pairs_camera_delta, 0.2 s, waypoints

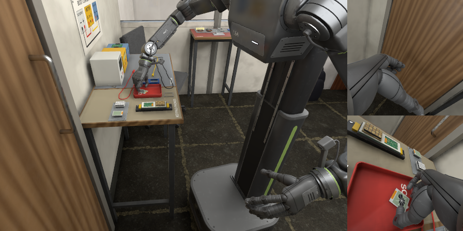R -156 -132 1043, -1 81 58, -44 52 -73, 25, tips 13 13 91, 13 66 91, 5 37 62, -8 34 54, -18 34 49. L 196 167 476, -68 7 73, 60 -52 61, 81, tips 13 10 103, 18 -89 104, 3 -90 105, -11 -90 102, -24 -88 86. Base. Camera 517, 1 -81 -58

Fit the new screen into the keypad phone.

R: position x=-3 y=-18 z=-25 rotation rx=+0.0 ry=+0.0 rz=-0.1 thumb thumb_x=-1 thumb_y=+0 thumb_z=+0 index index_x=+0 index_y=+0 index_z=+0 middle middle_x=+0 middle_y=+0 middle_z=+1 ring ring_x=+0 ring_y=-1 ring_z=+1 little little_x=+0 little_y=+0 little_z=+0 | L: position x=+0 y=+1 z=+0 | base forward=+0 left=+0 turn_left=+0.0
